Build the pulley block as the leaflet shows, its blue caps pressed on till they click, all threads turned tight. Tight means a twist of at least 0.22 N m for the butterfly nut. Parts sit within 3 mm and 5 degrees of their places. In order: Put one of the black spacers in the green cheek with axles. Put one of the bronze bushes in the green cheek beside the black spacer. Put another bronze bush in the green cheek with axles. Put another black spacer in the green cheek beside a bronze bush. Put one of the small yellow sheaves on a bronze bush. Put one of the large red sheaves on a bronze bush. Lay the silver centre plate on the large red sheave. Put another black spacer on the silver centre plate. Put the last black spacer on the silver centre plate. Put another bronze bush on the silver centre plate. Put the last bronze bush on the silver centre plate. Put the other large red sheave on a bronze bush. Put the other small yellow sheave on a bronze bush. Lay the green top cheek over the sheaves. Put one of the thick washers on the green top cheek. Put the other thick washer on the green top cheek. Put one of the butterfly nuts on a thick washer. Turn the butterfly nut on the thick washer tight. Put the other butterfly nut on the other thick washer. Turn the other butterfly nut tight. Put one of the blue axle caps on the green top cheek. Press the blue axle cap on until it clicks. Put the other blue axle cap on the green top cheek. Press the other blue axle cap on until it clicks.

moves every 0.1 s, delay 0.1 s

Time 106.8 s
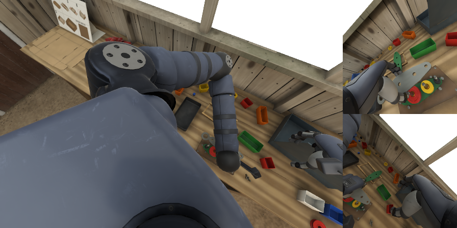C566 R595604264500600500539500592060t515509624i524584625m506585626r490540565l478538559e599591170 L562660279501600500446501416054t516488624i524421625m507419626r490457556l478458551e538586331 E562566

hold
L496503493500500501500
L492506487501500502500e505507487
L492507486t499486498e505507486
L495506489501500501500
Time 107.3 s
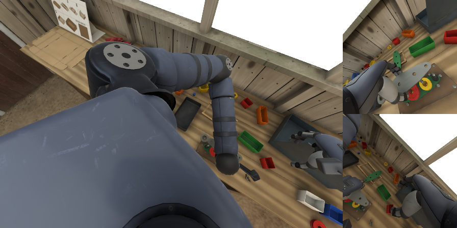C566 R595604264500600500539500592060t515509624i524584625m506585626r490540565l478538559e599591170 L560661276499600501446500416054t516488624i524421625m507419626r490457556l478458551e539587328 E562566

L497505494
L499505498
L500506500
L500506500
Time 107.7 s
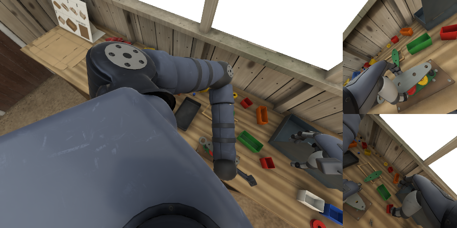C566 R595604264500600500539500592060t515509624i524584625m506585626r490540565l478538559e599591171 L559664273498600502446501416054t514488624i524421625m507419626r490457556l478458551e539590326 E562566

L499507500
L499509500e494509501
L499514500e489515501
L499517500e490515499
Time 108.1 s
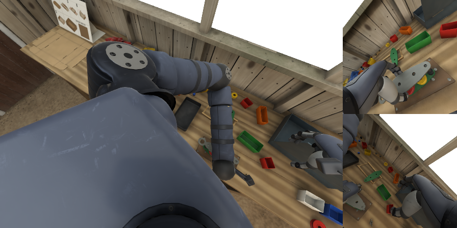C566 R595604264500600500539500592060t515509624i524584625m506585626r490540565l478538559e599591171 L559668273498600502446501416054t515488624i524421625m507419626r490457556l478458551e538592325 E562566

R499499500 L499517500t501487499m499507498e492512498
L500514500e492511498
L499509500
hold
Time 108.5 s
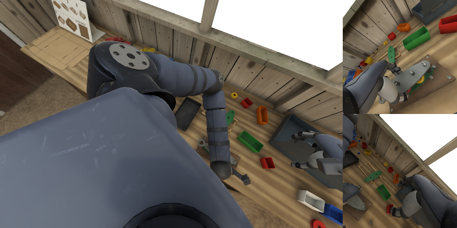C566 R595604264500600500539500592060t515509624i524584625m506585626r490540565l478538559e599591170 L559674273498600502446501416053t515488624i524422625m506419625r490457556l478458551e534598324 E562566

Lt500486499i500506500m500506500
L500500501
hold
Lm500504499
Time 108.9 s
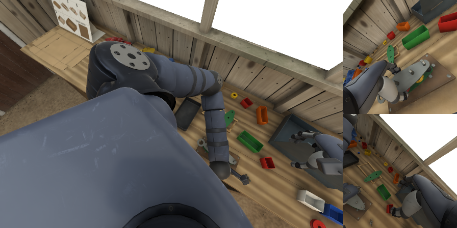C566 R595604264500600500539500592060t515509624i524584625m506585626r490540565l478538559e599591170 L559676273498600502446500416048t515486625i524424625m506423625r490457556l478458551e533598324 E562566

hold
hold
L500501501t500489499i499504500m500503500
Lt500496500i500501500m500501500
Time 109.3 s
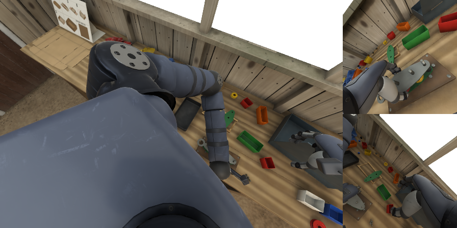C566 R595604264500600500539500592060t515509624i524584625m506585626r490540565l478538559e599591171 L559676273498600502446501416048t515486625i524424625m506423624r490457556l478458551e533599324 E562566

Lt500501500i500499500m500499501
Lt500502500i500498500m500497501
Lt500503500i500496500m500496500
Lt500503500i500495500m500496500
Lt500510500i500487500m500488500r500500503l501502502
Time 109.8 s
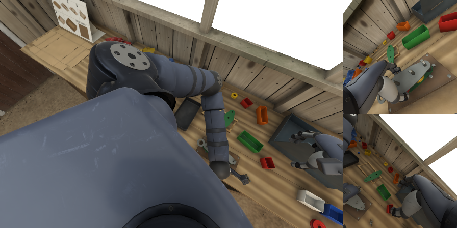C566 R595604264500600500539500592060t515509624i524584625m506585626r490540565l478538559e599591170 L559676273498600502446501416054t515489625i524421626m506420625r490457556l478458551e533599324 E562566

Lt500510499i500490500m500488500r500501504l501503503
Lt500505499m500492500r500502507l500501504
Lm500499500r500501504l500501503
Lt500498500m500502500r500499504l500500502
